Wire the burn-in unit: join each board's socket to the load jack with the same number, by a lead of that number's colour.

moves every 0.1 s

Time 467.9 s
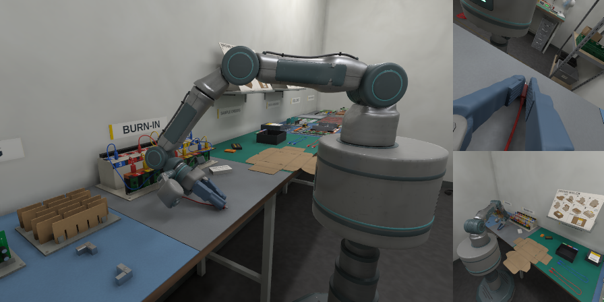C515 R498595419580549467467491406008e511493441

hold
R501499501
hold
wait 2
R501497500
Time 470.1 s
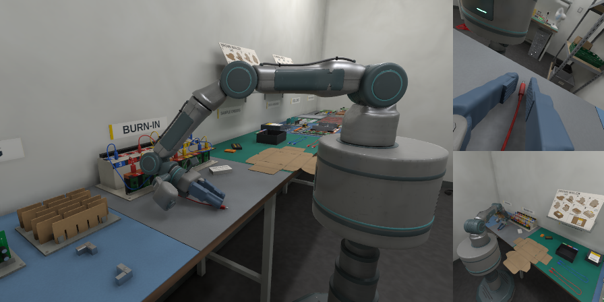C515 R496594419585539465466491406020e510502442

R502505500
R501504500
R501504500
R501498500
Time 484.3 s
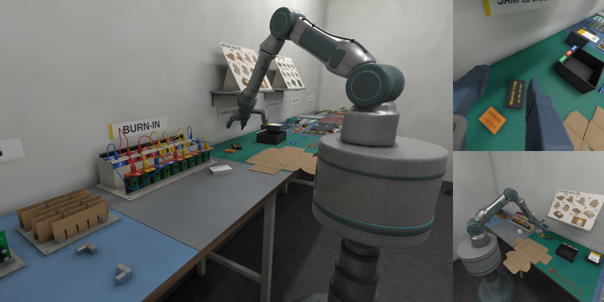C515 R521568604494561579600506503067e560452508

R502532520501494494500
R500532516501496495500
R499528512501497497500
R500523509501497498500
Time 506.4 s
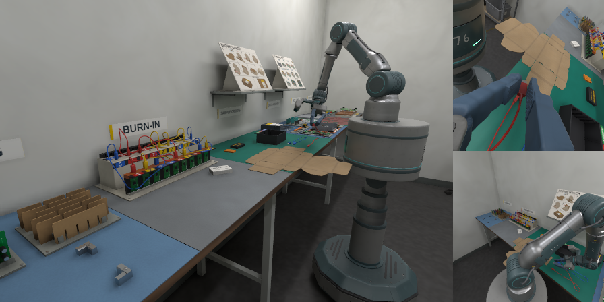C515 R628561613468565431405480525014e665436625

R497432514529479498500
R497431515531480498500
R497431515531482499500
R496430515531484500500
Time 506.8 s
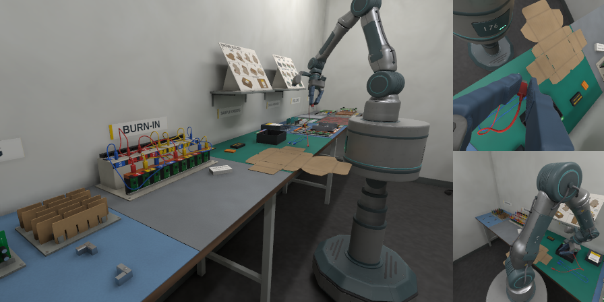C515 R627532620485591461403479488014e674412590

R496429514531486501500
R496428511530488502500
R497428509529490503500
R498429508528492505500
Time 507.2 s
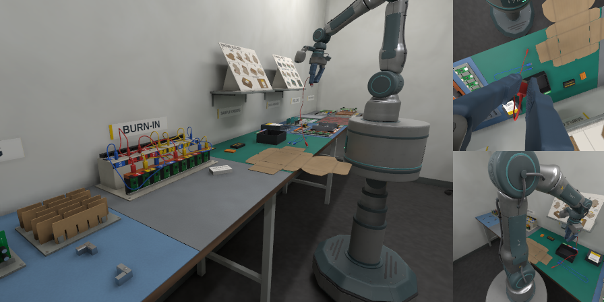C515 R625502624485599502408487464014e691405560

R498431507527493505500
R498438506523495505500
R498449505518497504500
R498465504512498503500
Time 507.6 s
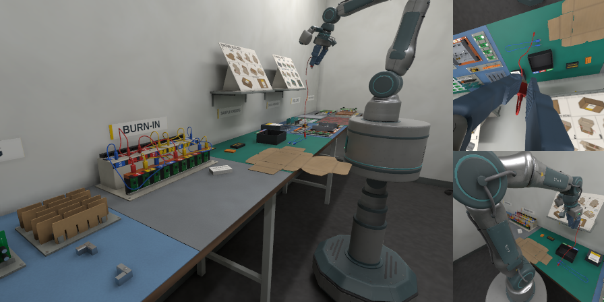C515 R625478627478593531411493455014e707406544

R499479502508498502500
R500490501
R501496500501500501500
hold
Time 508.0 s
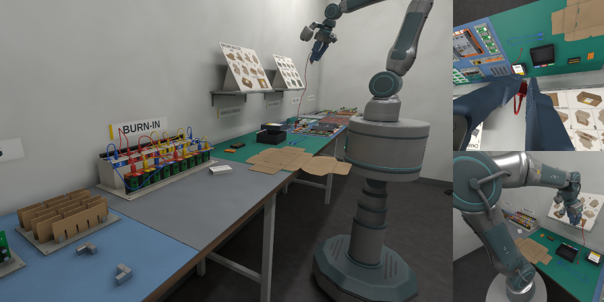C515 R624474627476591535412494454014e710407542

hold
hold
hold
R501500499
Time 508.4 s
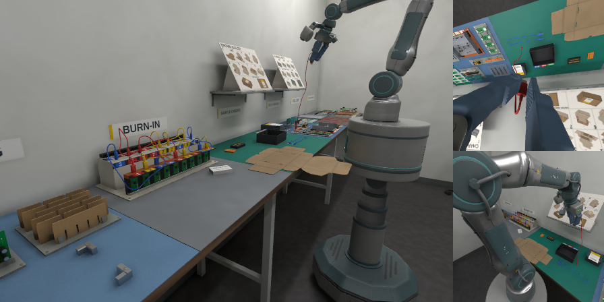C515 R624474627476591535412494454014e710407542

R502500500
R502500500
hold
hold
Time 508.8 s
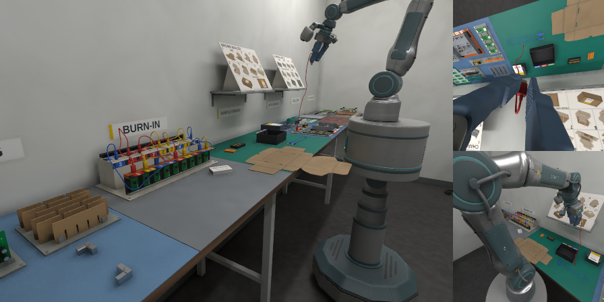C515 R625475628476591535412494454014e710407542

hold
hold
hold
hold
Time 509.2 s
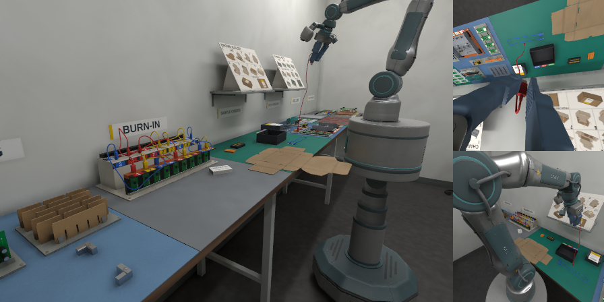C515 R624475628476591535412494454014e710407542

hold
hold
hold
hold
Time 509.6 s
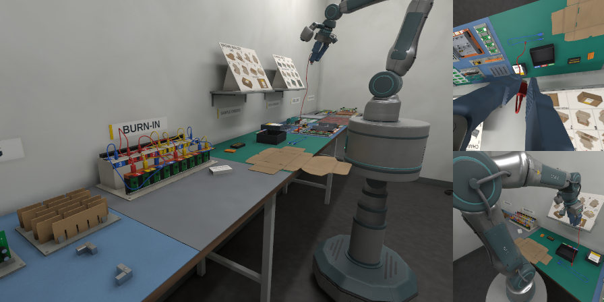C515 R624475628476591535412494454014e710407542

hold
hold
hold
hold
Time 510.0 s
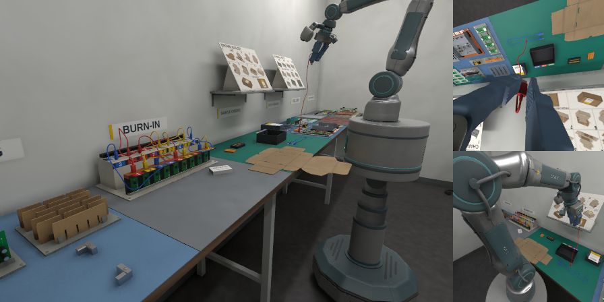C515 R624475628476591535412494454014e710407542

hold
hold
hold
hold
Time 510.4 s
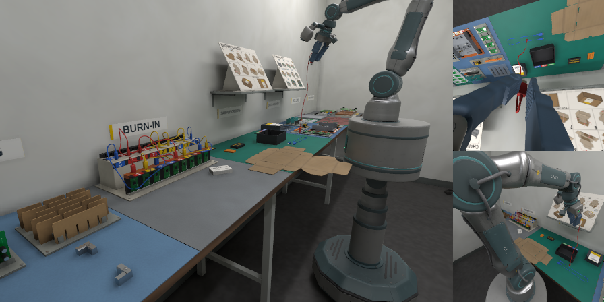C515 R624475628476591535412494454014e710407542

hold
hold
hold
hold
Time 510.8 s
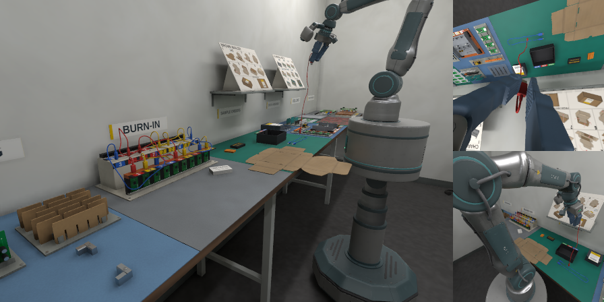C515 R624475628476591535412494454014e710407542

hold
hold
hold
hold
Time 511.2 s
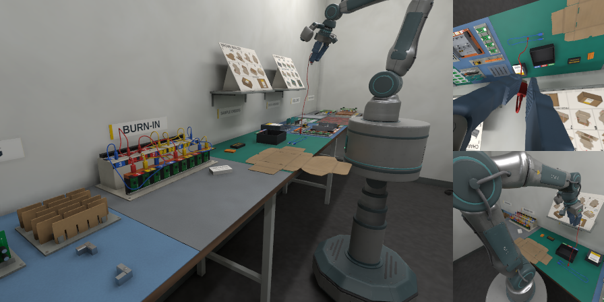C515 R624475628476591535412494454014e710407542

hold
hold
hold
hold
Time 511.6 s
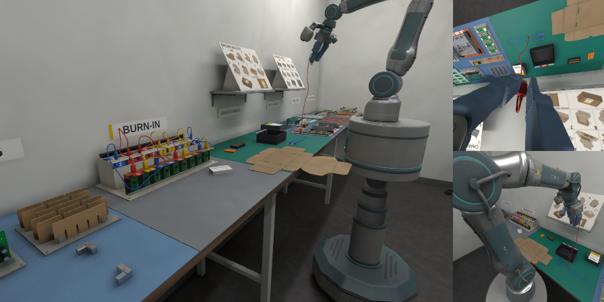C515 R624475628476591535412494454014e710407542

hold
R504498504501502500500
R508498511501504500500
R514497523500507500500
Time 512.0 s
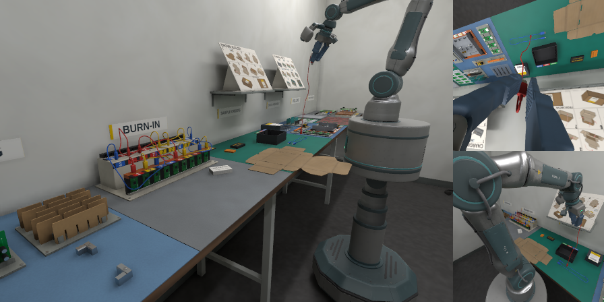C515 R626474631477590536410494457014e709407542

R521497535500511500500
R528496547500514500500
R533495556501516499500
R536495560501517499500
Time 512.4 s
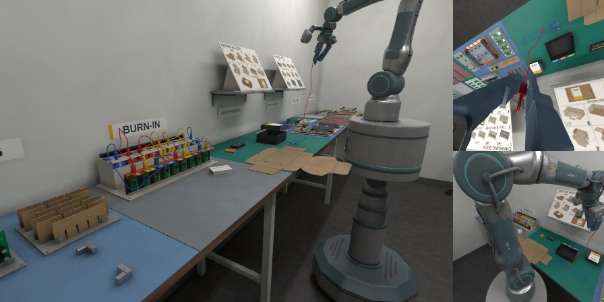C515 R638473652485591539403494476014e700405547

R536495562501517499500
R536495561502515500500
R535495558503513500500
R531495550503511500500
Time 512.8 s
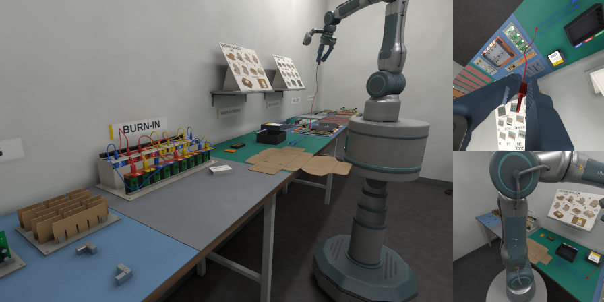C515 R652472677492591542400493497014e692405560

R525495541503509499500
R517496528502506499500
R510497516502504500500
R504498506
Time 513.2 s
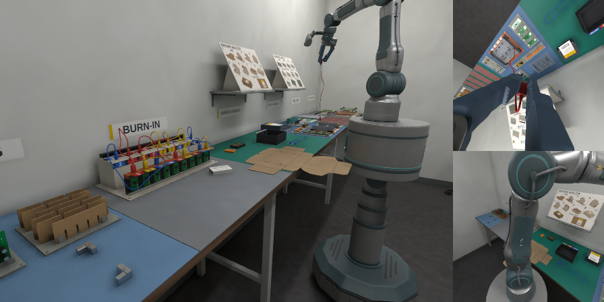C515 R658471688496590544400493505014e689405570

hold
hold
hold
hold
